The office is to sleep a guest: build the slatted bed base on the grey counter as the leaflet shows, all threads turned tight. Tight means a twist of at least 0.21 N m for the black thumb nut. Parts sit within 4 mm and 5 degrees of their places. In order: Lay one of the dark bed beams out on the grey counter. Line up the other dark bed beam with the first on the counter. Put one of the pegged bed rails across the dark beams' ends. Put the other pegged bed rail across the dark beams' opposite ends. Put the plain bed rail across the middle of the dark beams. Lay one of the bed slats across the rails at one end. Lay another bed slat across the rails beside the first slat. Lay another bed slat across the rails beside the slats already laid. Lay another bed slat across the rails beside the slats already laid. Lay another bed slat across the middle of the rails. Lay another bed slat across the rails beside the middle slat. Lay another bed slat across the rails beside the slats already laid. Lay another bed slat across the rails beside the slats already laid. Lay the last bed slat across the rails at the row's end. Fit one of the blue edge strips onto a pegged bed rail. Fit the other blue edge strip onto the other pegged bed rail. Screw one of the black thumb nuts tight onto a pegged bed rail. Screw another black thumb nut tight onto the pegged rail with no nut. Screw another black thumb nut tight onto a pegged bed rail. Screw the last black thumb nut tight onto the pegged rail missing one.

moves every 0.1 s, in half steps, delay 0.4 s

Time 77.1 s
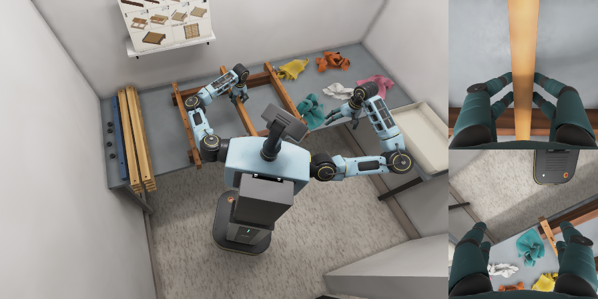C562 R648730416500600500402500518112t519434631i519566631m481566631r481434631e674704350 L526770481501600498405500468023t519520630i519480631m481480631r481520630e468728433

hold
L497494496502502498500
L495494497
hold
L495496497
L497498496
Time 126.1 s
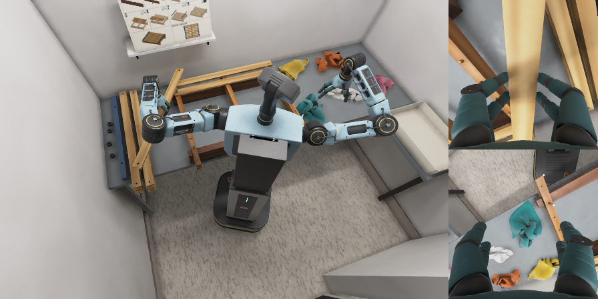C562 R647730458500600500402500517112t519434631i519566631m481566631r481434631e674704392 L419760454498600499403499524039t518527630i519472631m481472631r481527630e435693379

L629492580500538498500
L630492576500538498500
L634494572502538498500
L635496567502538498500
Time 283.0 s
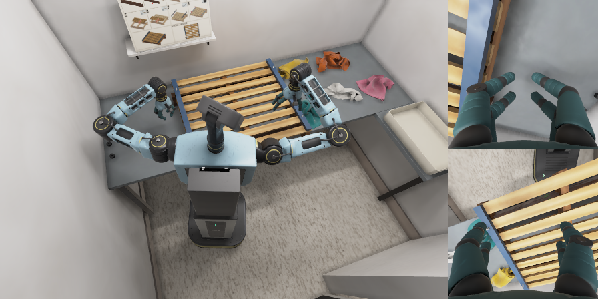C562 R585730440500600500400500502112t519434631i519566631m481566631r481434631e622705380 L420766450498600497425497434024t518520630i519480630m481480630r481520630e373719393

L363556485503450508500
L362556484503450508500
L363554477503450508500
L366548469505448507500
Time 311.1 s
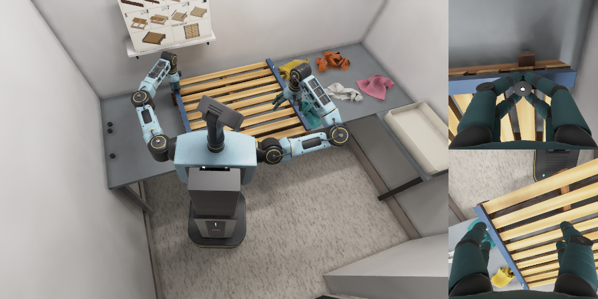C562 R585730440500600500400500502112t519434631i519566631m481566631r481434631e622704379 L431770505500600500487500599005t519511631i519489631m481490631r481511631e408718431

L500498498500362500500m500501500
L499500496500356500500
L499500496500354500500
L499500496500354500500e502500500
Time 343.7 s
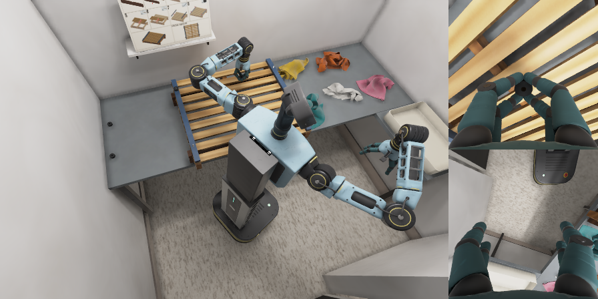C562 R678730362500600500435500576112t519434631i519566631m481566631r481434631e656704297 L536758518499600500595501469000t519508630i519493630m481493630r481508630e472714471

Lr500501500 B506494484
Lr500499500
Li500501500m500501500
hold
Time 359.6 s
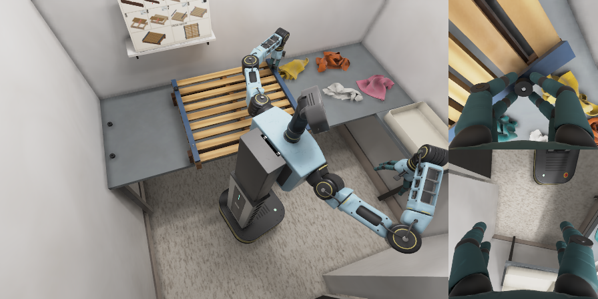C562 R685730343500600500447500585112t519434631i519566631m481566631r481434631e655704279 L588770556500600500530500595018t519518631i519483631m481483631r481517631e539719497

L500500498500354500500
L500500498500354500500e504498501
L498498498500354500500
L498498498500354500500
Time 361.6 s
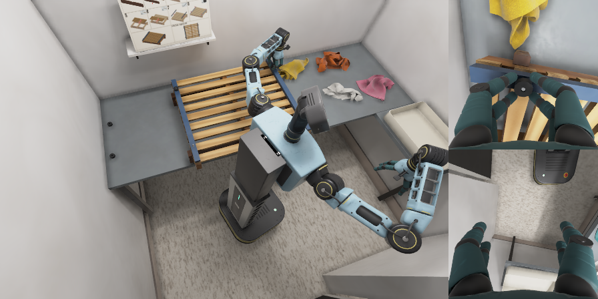C562 R685730343500600500447500585112t519434631i519566631m481566631r481434631e655704279 L588770556500600500557500418019t519518631i519483631m481483631r481517631e540720497

L500500498500354500500
L500498498502378500500t500496500i500504500m500504500r500496500
L498498498500420500500t500496500i500504500m500504500r500496500
Lt500496500i500504500m500504500r500496500
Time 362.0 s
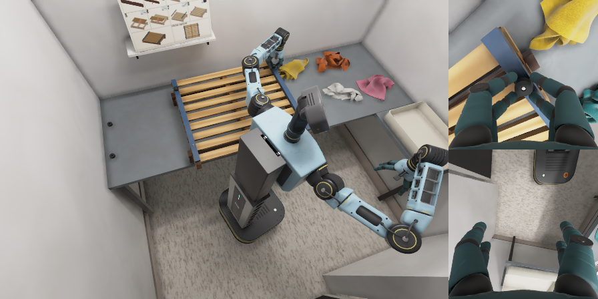C562 R685730343500600500447500585112t519434631i519566631m481566631r481434631e655704279 L587770556500600500599500485018t519517631i519483631m481483631r481517631e540720497

Lt500493497i500511495m500512495r500489495
Lt500484492i500524487m500525487r500475487
Li500522488r500477488
L500498498502508500500t500491496i500516492m500515492r500483492
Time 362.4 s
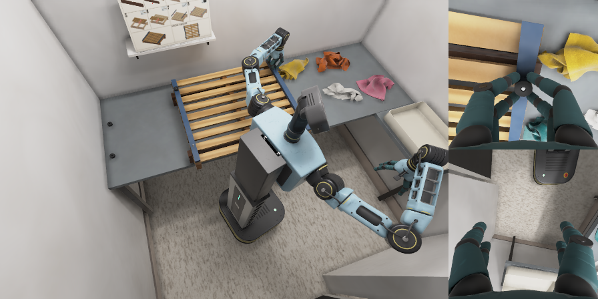C562 R685730343500600500447500585112t519434631i519566631m481566631r481434631e655704279 L588770556500600500589500546008t519512631i519488631m481487631r481513631e540721497

L500496498502546500500t499493497i500515492m500515492r500484492e500490502
L500496498502590500500t499493497
L500496498500624500500t499496499i500510496m500509496r500489495
L500496498500640500500r500490495
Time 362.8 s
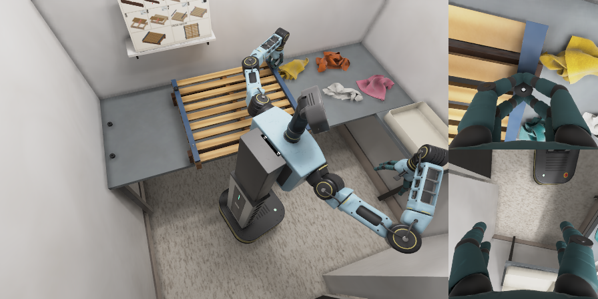C562 R685730343500600500447500585112t519434631i519566631m481566631r481434631e655704279 L587770556500600499587500549000t519505628i519495628m481495628r481506629e540721497

L500496498500644500500r500489495
L498498498500646500500
L497498496500646500500t499497499i500509496m500508497r500491496
L497498496500646500500t499498499i500506497m500506497r500493497
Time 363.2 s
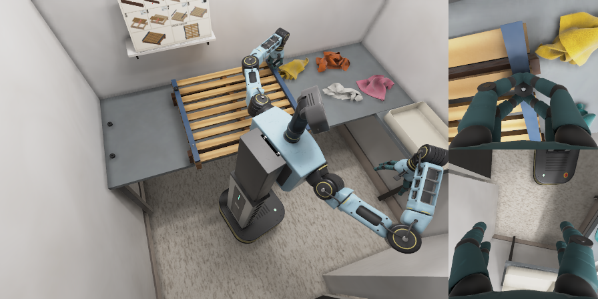C562 R685730343500600500447500585112t519434631i519566631m481566631r481434631e655704279 L588770556500600500600500503000t519505629i519495629m481495629r481507629e540720497

L499498496500646500500t499499500i500505498m500504498r500494498
L499498496500646500500t499500500i500503499m500503499r500496499e502494502
L497498496500646500500i500503499m500502499r500497499
L497498496500646500500t500501500i500502499
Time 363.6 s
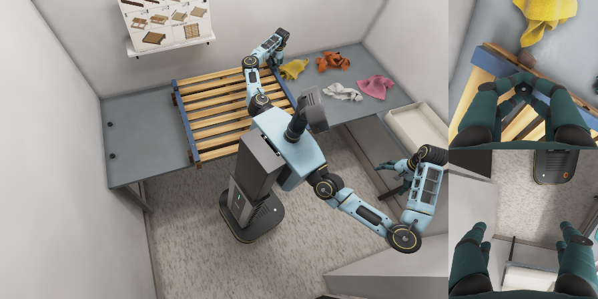C562 R685730343500600500447500585112t519434631i519566631m481566631r481434631e655704279 L588770556500600500571500430000t519505629i519494629m481494629r481507630e540720497

L498498498500646500500t500501501i500501500m500501500r500498500
L498498498498646500500m500501500r500499500
L498498498498646500500t499501501i500501500
L498498498500646500500i500501500m500501500
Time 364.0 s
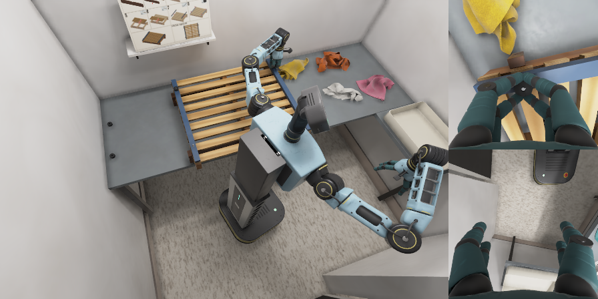C562 R685730343500600500447500585112t519434631i519566631m481566631r481434631e655704279 L588770556500600500498500400000t519506629i519493630m481493630r481507630e539720497

L498500498500646500500t499502501i500501500m500500501r500499500
L498500498500646500500i500500499e500496498
L498500498500646500500i500500499
L498500498500646500500r500500499
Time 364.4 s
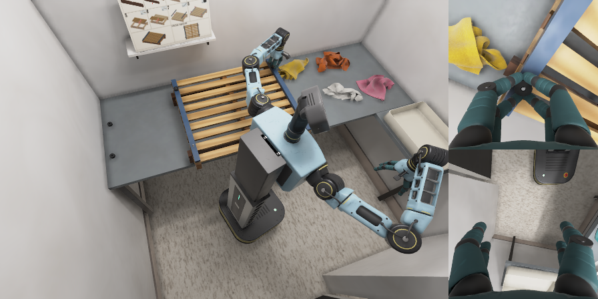C562 R685730343500600500447500585112t519434631i519566631m481566631r481434631e655704279 L588770556500600500426500433000t519506630i519492631m481493630r481508631e540720497

L498500498500646500500i500500501
L498498498500646500500m500499500
L498498498500646500500t500502500
L498500498500646500500r500500501
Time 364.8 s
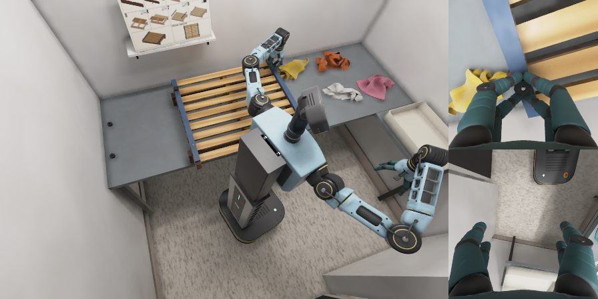C562 R685730343500600500447500585112t519434631i519566631m481566631r481434631e655704279 L588770556500600500400500508000t519507630i519492630m481493631r481508631e540720497

L498500498500646500500e500492500
L497498496500648500500i500500499
L498498498500646500500t500503501i500498500m500497500r500502500
L498500498500640500500t499506501i500494500m500493501r500505500
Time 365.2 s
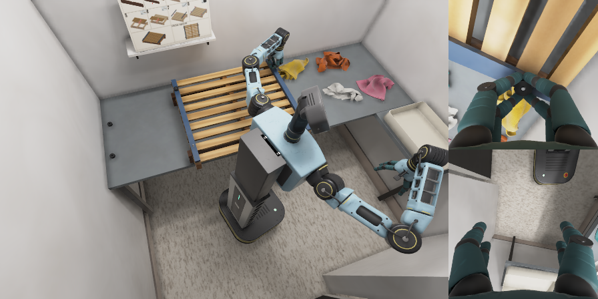C562 R685730343500600500447500585112t519434631i519566631m481566631r481434631e655704279 L588770556500600500438500578000t519508630i519492631m481492631r481509630e540720497

L498500498500600500500t499508501i500492501m500491501r500508500
L497500496502550500500t500507500i500492500m500490501
L497498496502478500500t500504500m500492500
L498498498500418500500i500498500m500496500
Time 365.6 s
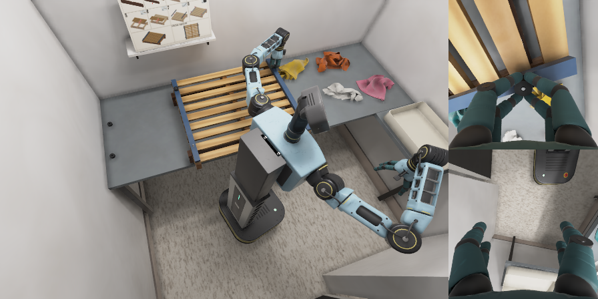C562 R685730343500600500447500585112t519434631i519566631m481566631r481434631e655704279 L588770556500600500504500600001t519509630i519492631m481493630r481509631e540719497

L500498498500378500500m500499500
L500498498500360500500m500501500
L500498498500356500500
L500498498500354500500
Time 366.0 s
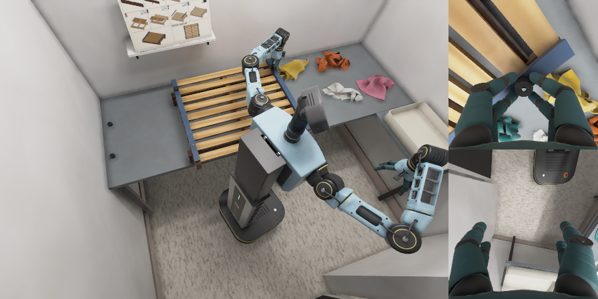C562 R685730343500600500447500585112t519434631i519566631m481566631r481434631e655704279 L587770556500600500536500593018t519517631i519483631m481482631r481517631e539719497

L498500498500354500500e502498500
L498500498500354500500
L498498498502354500500
L500498498500354500500
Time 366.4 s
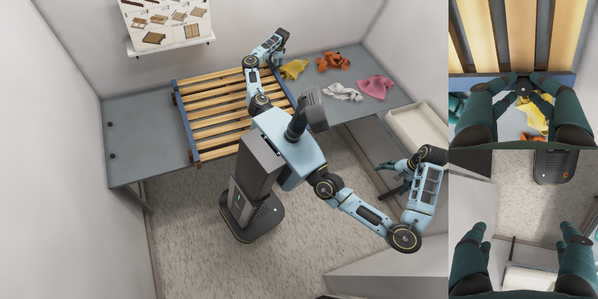C562 R685730343500600500447500585112t519434631i519566631m481566631r481434631e655704279 L588770556500600500462500593018t518517631i519483631m481483631r481517631e540720497

L500498498500354500500
L500498498500354500500
L498498498500352500500e500494500
L498498498502352500500
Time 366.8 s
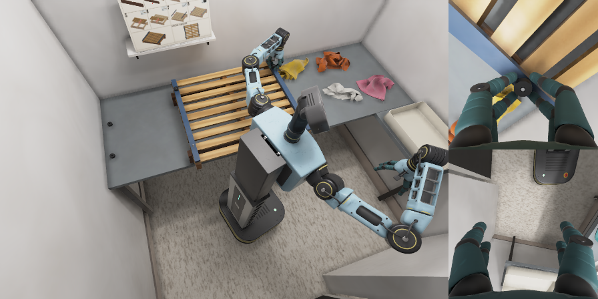C562 R685730343500600500447500585112t519434631i519566631m481566631r481434631e655704279 L587770556500600500407500536018t518517631i519483631m481483631r481517631e540720497

L498498498502354500500
L497498496500354500500
L498498498500354500500
L500500498500354500500
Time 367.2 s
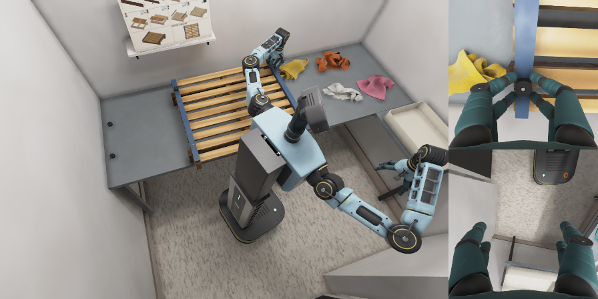C562 R685730343500600500447500585112t519434631i519566631m481566631r481434631e655704279 L588770556500600500406499466018t518517631i519483631m481483631r481517631e540720497

L500500498500354500500
L500500498502354500500
L498498498502354500500
L498498498502354500500e498496500
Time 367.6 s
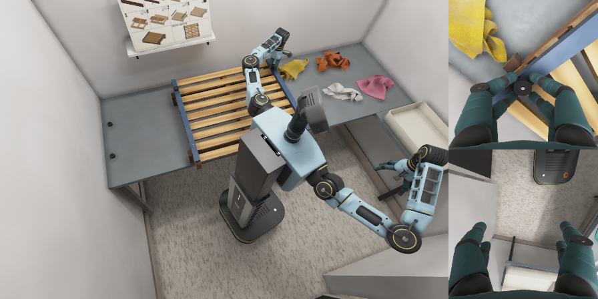C562 R685730343500600500447500585112t519434631i519566631m481566631r481434631e655704279 L587770556500600500471500404018t518517631i519483631m481483631r481517631e540720497

L498498498500354500500
L500498498500354500500
L500498498500354500500
L500498498502354500500t500495500i500505500m500505500r500495500
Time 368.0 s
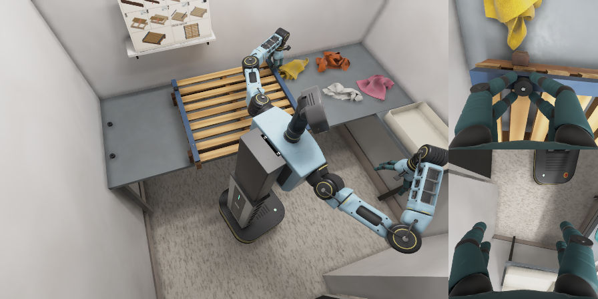C562 R685730343500600500447500585112t519434631i519566631m481566631r481434631e655704279 L587770556500600500549500413018t518517631i519483631m481483631r481517631e540720497

L498498498502354500500
L497498496500360500500t500495500i500506500m500505500r500495500
L497498496500398500500t500499500i500502500m500501500r500499500
Lt500493497i500510496m500509496r500490496
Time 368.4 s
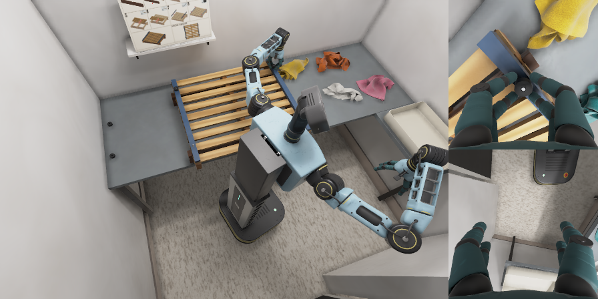C562 R685730343500600500447500585112t519434631i519566631m481566631r481434631e655704279 L588770556500600500597500476018t518517631i519483631m481483631r481517631e540720497

L500500498500478500500t500487494i500518491m500518491r500481491
Lt500486493i500520489m500521489r500479489
Lt500490495i500516491m500516492r500483491
Li500515492
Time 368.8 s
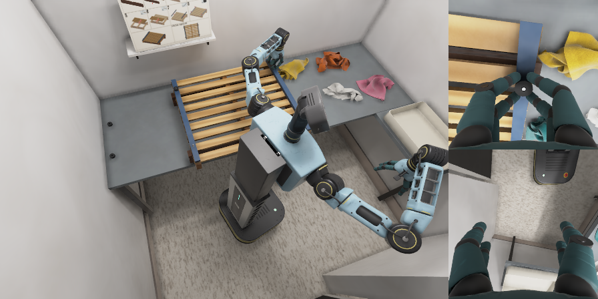C562 R685730343500600500447500585112t519434631i519566631m481566631r481434631e655704279 L587770556500600500589500545008t519513631i519488631m481488631r481512631e540721497

L498496498500524500500t500493497i500514493r500485492
L500496498500568500500
L500496498500610500500e502492500
L500496498500634500500t499493497m500513493
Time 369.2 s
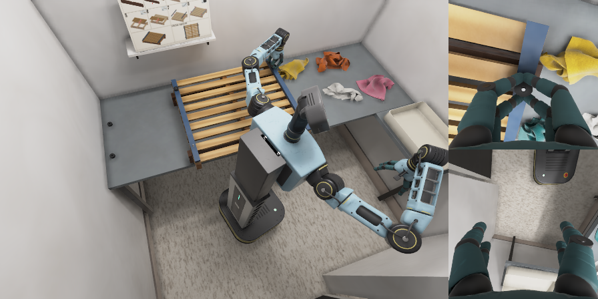C562 R685730343500600500447500585112t519434631i519566631m481566631r481434631e655704279 L588770556500600500587500550000t519506628i519495628m481495628r481506629e540721497

L498496498500644500500
L498496498500646498500m500512494r500486493
L498496498500646498500t499494498i500513494
L499496496500646498500t499495498i500512494m500511495r500487494
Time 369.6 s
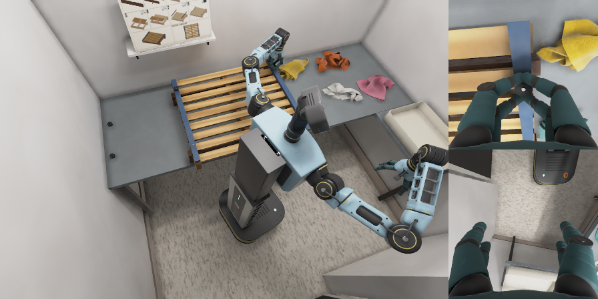C562 R685730343500600500447500585112t519434631i519566631m481566631r481434631e655704279 L587770556500600500599500514000t519505628i519495629m481495628r481506629e540721497

L499496496500646500500m500510495
L499496496500648500500t499495498i500510495m500509496r500489495
L499496496500648500500t499496499i500509496m500508497r500490496e502494500
L497496496500646500500t499497499i500508497m500507497r500491496
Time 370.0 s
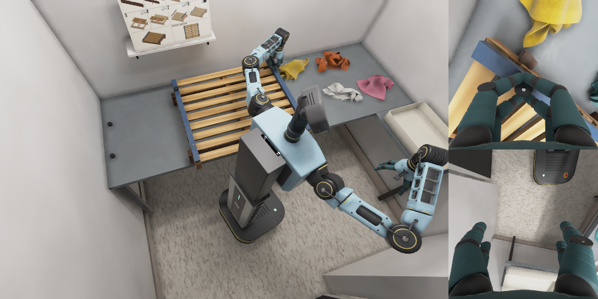C562 R685730343500600500447500585112t519434631i519566631m481566631r481434631e655704279 L588770556500600500578500438000t519505628i519495629m481495628r481507629e540720497

L497496496500646500500t500498499i500507497m500506498r500492497
L497498496500646500500t500498500i500506498m500505499r500494498
L497498496500646500500t499500500i500504498m500503499r500496498
L497498496500646500500i500503499m500502499r500497499
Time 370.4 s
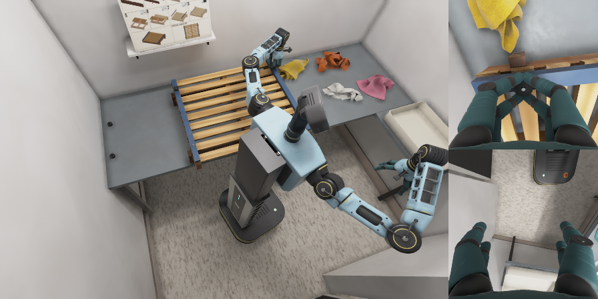C562 R685730343500600500447500585112t519434631i519566631m481566631r481434631e655704279 L588770556500600500508500400000t519505629i519494629m481494629r481507630e540720497

L498498498500646500500t499501500i500502499m500501499r500498499
L498498498500648500500t500501501i500501500m500501500r500498500
L498498498500648500500t500502501m500500501r500499500e502492502
L498498498500648500500i500501500r500499500
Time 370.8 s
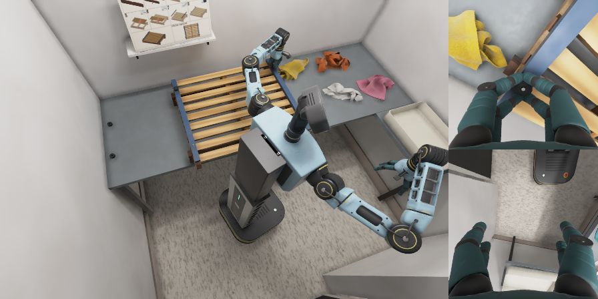C562 R685730343500600500447500585112t519434631i519566631m481566631r481434631e655704279 L588770556500600500433500426000t519506630i519493630m481493630r481507630e540720497

L498498498500646500500i500500499
L498500498500646500500i500500499m500499500
L498500498500646500500r500500499
L498498498500646500500i500501500
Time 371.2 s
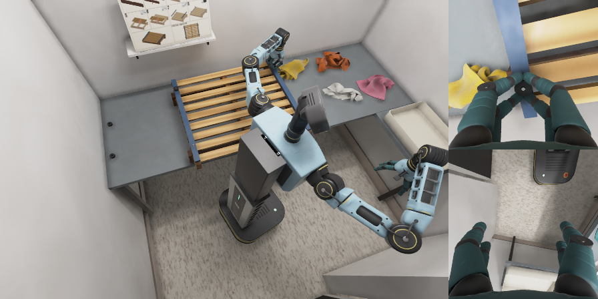C562 R685730343500600500447500585112t519434631i519566631m481566631r481434631e655704279 L588770556500600500400500499000t519507630i519492631m481493630r481508631e539720497

L497498496500646500500
L497498496500646500500i500501500
L497498496500648500500t499502500i500499500m500498500r500501500
L498498498500648500500t499505501i500496501m500495501r500503501
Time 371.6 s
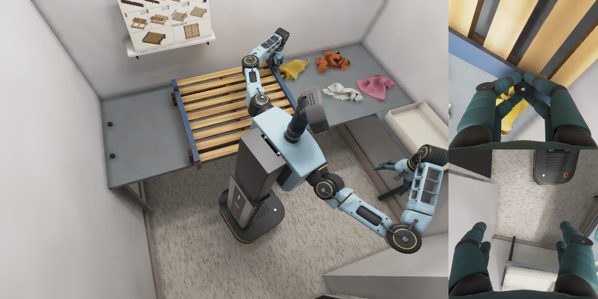C562 R685730343500600500447500585112t519434631i519566631m481566631r481434631e655704279 L588770556500600500430500572000t519507630i519491630m481493630r481509631e539719497

L498498498500622500500t499508501i500493501m500491501r500507501
L498498498500578500500t500508501i500492501m500491501r500507501e502494500
L498500498502514500500t500507500i500494500m500492501r500506500
L500500498502446500500t500503500
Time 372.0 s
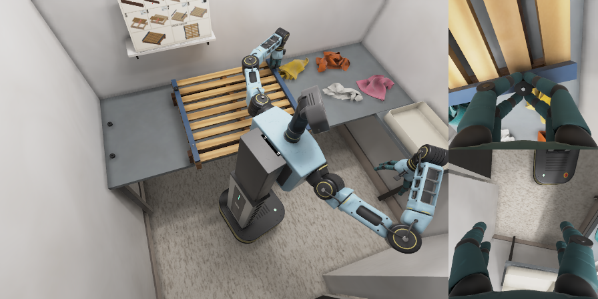C562 R685730343500600500447500585112t519434631i519566631m481566631r481434631e655704279 L588770556500600500505500600001t519508630i519491631m481493630r481509630e539720497

L500500498500394500500m500498500
L500498498500366500500
L500498498500356500500
L498498498500354500500m500501500
